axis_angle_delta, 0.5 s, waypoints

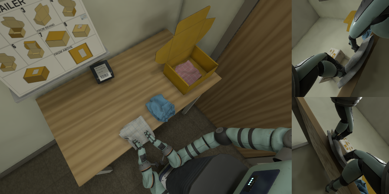R 472 32 -26, 88 -12 -45, 47 25 85, 75, tips 13 -5 105, 18 84 105, 3 83 105. L 496 125 17, 88 -12 -45, -38 36 -85, 0, tips 13 -33 106, 18 -46 107, 5 -43 108. Base. Camera 384 190 897, 28 -31 -91, -70 -72 3

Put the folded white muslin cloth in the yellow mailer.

right position: -0.4 -2.9 -0.1; rotation: -0.35 0.90 -0.26 0.2; gripper: 7.3; thumb: 0.0 0.1 0.0; index: -0.1 -0.6 0.1; middle: 0.0 0.0 0.0
left position: 0.0 0.0 -0.1; rotation: 0.27 0.95 0.15 0.2; thumb: 0.1 -2.2 -0.8; index: -0.2 1.4 -0.6; middle: -0.1 1.0 -0.5
base: 0.0 0.0 0.0
